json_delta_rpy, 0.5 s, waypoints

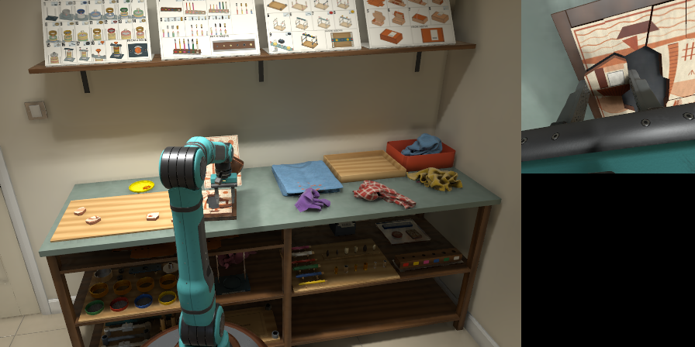R 534 195 47, -1 0 -100, -53 85 0, 55. Base. Camera -784 -725 905, 79 45 -42, 48 -88 -3

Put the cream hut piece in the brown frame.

{"arm": {"position": {"x": -0.3, "y": -0.3, "z": -12.2}, "grip": 0.44}, "base": {"forward": -0.1, "left": 0.2, "turn_left": 0.0}}
